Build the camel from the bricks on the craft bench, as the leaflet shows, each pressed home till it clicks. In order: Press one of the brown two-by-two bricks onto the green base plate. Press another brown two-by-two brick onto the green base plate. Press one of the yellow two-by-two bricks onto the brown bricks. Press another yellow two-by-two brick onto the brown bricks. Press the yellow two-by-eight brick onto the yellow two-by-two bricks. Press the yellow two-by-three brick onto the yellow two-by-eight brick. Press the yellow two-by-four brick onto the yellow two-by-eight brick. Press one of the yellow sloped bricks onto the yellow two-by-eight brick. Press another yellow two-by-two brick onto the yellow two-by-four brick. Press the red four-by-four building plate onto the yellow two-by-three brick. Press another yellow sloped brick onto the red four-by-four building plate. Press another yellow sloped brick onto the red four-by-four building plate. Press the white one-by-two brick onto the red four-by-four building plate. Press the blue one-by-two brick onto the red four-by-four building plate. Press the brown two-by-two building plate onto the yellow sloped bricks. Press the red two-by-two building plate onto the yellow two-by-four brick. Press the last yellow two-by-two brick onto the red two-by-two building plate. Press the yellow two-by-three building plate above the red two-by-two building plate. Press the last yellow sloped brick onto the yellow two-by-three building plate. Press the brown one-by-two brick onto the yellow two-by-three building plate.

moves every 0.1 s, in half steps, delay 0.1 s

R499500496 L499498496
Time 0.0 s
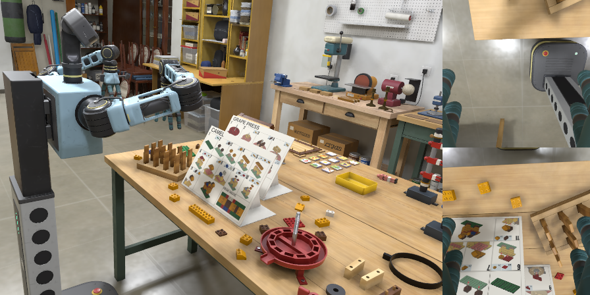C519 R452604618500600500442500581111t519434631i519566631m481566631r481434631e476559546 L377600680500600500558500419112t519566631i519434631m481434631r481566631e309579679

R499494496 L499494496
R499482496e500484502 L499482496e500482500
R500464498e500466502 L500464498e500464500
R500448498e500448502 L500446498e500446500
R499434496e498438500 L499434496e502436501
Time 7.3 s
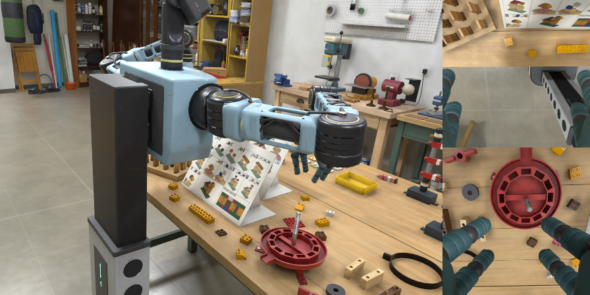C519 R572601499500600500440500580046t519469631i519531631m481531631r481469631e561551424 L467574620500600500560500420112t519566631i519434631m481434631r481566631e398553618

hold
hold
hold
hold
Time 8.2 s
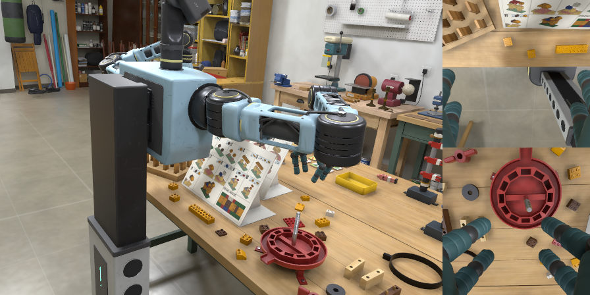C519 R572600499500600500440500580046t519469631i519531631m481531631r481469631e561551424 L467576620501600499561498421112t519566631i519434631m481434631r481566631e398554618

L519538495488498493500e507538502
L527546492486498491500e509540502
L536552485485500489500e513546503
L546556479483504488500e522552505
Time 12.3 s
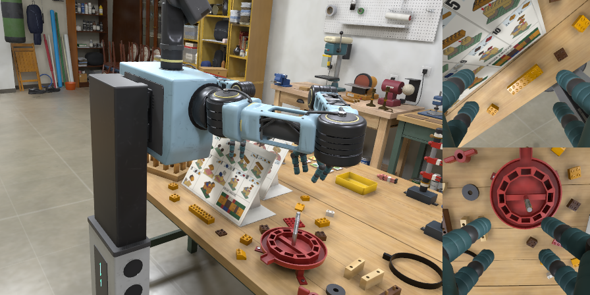C519 R572601499500600500440500580046t519469631i519531631m481531631r481469631e561551424 L525613570499600500493500400074t519544631i519454631m481454631r481546631e465558622

L623506388500540498500t500489500i500511500m500511500r500489500
L611520397500542498500t500495500i500510500m500510500r500490500
L588556419499540496500t500496500i500505500m500505500r500495500
L566596441499540496500i500501499m500501499r500499499
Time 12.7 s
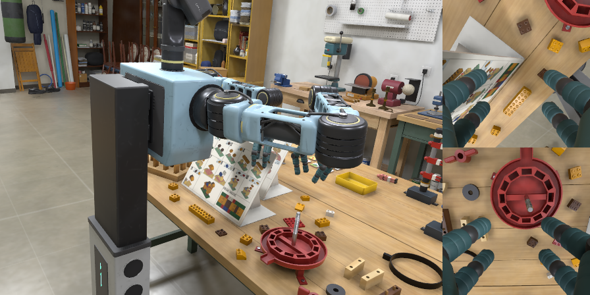C519 R572601499500600500440500580046t519469631i519531631m481531631r481469631e561551424 L545614553498600500471500404052t519534631i519466631m481466631r481534632e487558606

L543634463499540496500t500493499i500508499m500508499r500492499e531556439
L525658477499540496500t500499500i500501500m500501500r500499500e517566449
L511668487501536496500i500501500m500501500r500499500e506570455
L504666493501530496500e500572457
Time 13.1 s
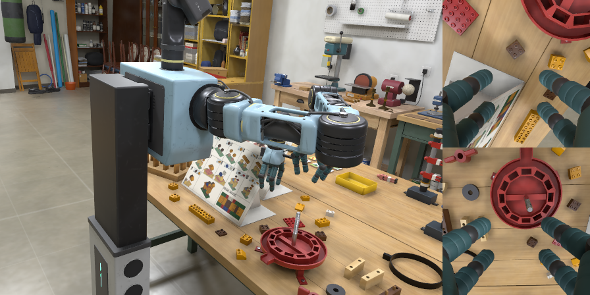C519 R572600499500600500440500580046t519469631i519531631m481531631r481469631e561551424 L553635546498600500451499413044t519530631i519470631m481470631r481530631e494566594

L500644498t500501500
L498614500
L497574503500504498500
hold
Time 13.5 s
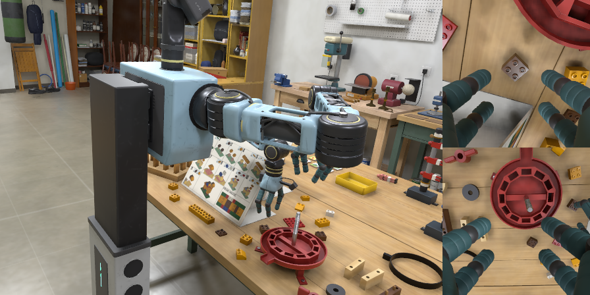C519 R572601499500600500440500580046t519469631i519531631m481531631r481469631e561551424 L554657545499600501443500418047t519531631i519468631m481468631r481532631e495577587

hold
L496504501
hold
hold
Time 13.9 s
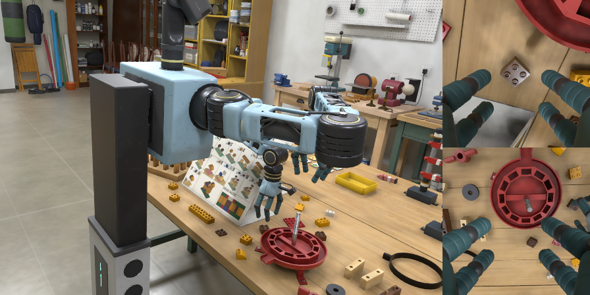C519 R572600499500600500440500580046t519469631i519531631m481531631r481469631e561551424 L553661545500600500442500418047t519531631i519468631m481468631r481532631e494579586

L495524503t500495500i500505500m500505500r500495500
L493546506
L493562506500500498500t500495500i500505500m500505500r500495500
L495562503t500494500i500505500m500505500r500495500
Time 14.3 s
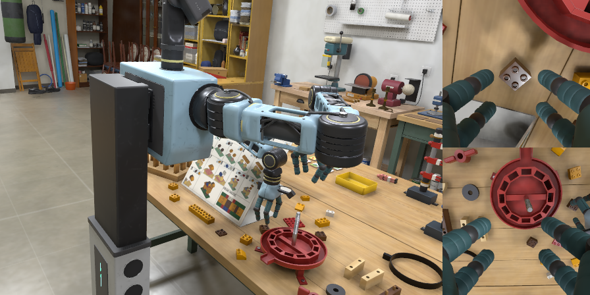C519 R572601499500600500440500580046t519469631i519531631m481531631r481469631e561551424 L553665546499600500442500418039t519527631i519472631m481472631r481528631e494581585

L497552503t500494500i500505500m500505500r500495500
L496542501t500494500i500505500m500505500r500495500
L496532501t500494500i500505500m500505500r500495500
L496522501t500494500i500505500m500505500r500495500
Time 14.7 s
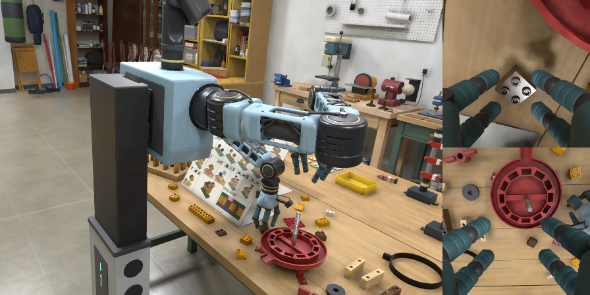C519 R572600499500600500440500580046t519469631i519531631m481531631r481469631e561551424 L553674546500600500442500418027t519521631i519477631m481477631r481523631e493586582

Lt500494500i500505500m500505500r500495500
Lt500494500i500505500m500505500r500495500
Lt500494500i500505500m500505500r500495500
L498500500t500494500i500505500m500505500r500495500
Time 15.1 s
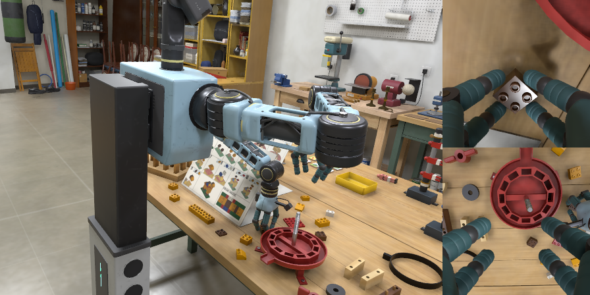C519 R572601499500600500440500580046t519469631i519531631m481531631r481469631e561551424 L553676546500600500442500418015t519513631i519483631m481483631r481517631e492587580

Lt500494500i500505500m500505500r500495500
Lt500500499i500501500m500499500r500495500
Li500499500m500499500r500495500
L498498500t500494498i500506498m500506498r500496498
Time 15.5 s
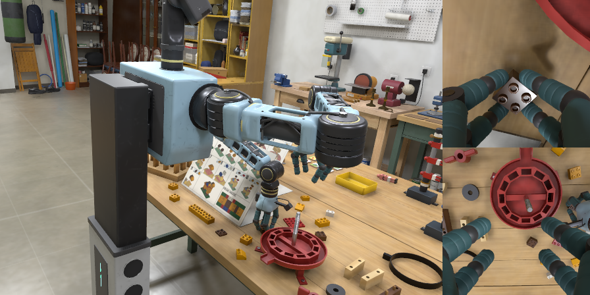C519 R572600499500600500440500580046t519469631i519531631m481531631r481469631e561551424 L553676546500600500442500418010t519511632i519485632m481484632r481513631e492587580

L498492500t500488496i500514494m500515494r500489495
L496480501t500487496i500517493m500518493r500487494
L496444501t500490496i500517493r500487494e507468529
L494406501r500487494
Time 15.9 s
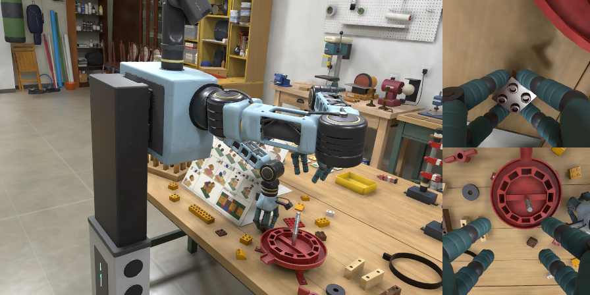C519 R572601499500600500440500580046t519469631i519531631m481531631r481469631e561551424 L553674546500600500442501418005t519508631i519486631m481487631r481511631e492587581

L493366504500504500500t499489495i500518492m500516493r500486493
L490340509500510502500t499488494i500520491m500517492r500484492
L483324516500516502500t499487493i500522489m500519491r500483491e497414566
L475322524500520502500i500522490e488412569
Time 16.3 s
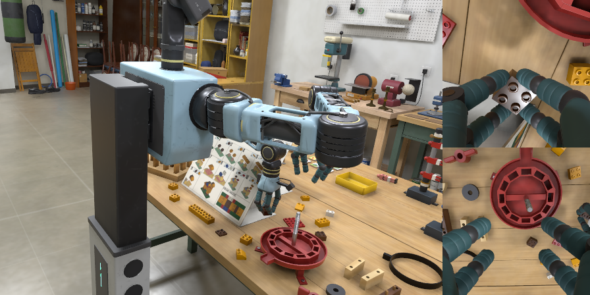C519 R572601499500600500440500580046t519469631i519531631m481531631r481469631e561551424 L552654547501600500440501420005t520507631i519486631m481488630r481510630e493578590

L458332541500524502500e473414576
L442352559500526502500e456424582
L418390585500528502500e430440595
L398428607500530502500
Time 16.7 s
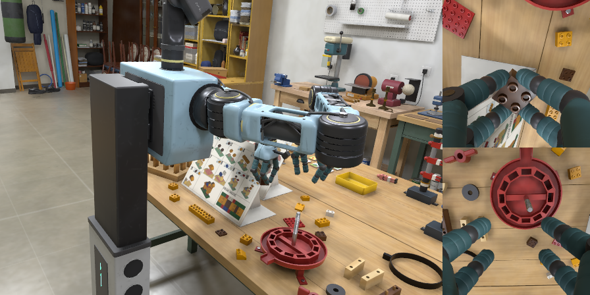C519 R572601499500600500440500580046t519469631i519531631m481531631r481469631e561551424 L546628554501600500430501428005t520507630i519486631m481489630r481510630e489564602

L381462623500532502500
L373482631499534502500
L370492634499534502500
L368498634501534504500e333484567
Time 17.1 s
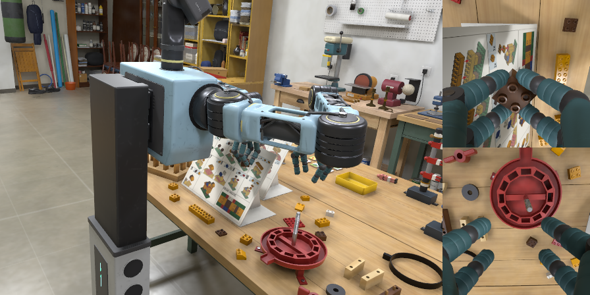C519 R572600499500600500440500580046t519469631i519531631m481531631r481469631e561551424 L528621573502600500419501442005t520507630i519486631m481489630r481510630e471559619

L368500634501532504500
L368500634501532504500
L368500634500530502500
L368500636500528502500
